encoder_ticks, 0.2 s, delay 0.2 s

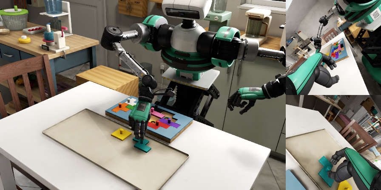R joints 110 15 -113 92 53 -56 84, 579 60 56, 6 2 -100, 98 21 6, 27, tips 15 26 125, 24 68 125, 6 68 126, -10 40 66, -21 39 59. L joints 108 114 -97 116 140 -80 -83, 322 363 161, 4 -28 -96, -18 94 -29, 26, tips 15 -26 124, 24 -67 125, 6 -67 126, -9 -40 66, -21 -39 59. Torso joints 174. Base. Camera 1394 571 737, -75 -47 -46, -55 84 3
3294,2217,767,3097,2652,1407,2999,27,15,26,125,24,68,125,6,68,126,-10,40,66,-21,39,59,3274,3343,950,3363,3646,1138,1109,26,15,-26,124,24,-67,125,6,-67,126,-9,-40,66,-21,-39,59,174,0,0,2048

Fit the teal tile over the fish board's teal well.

3287,2212,765,3093,2645,1404,3008,27,15,26,125,24,68,125,6,68,126,-10,40,66,-21,39,59,3274,3343,950,3363,3646,1138,1109,26,15,-27,124,23,-67,125,6,-67,126,-9,-41,66,-21,-39,59,174,0,0,2048
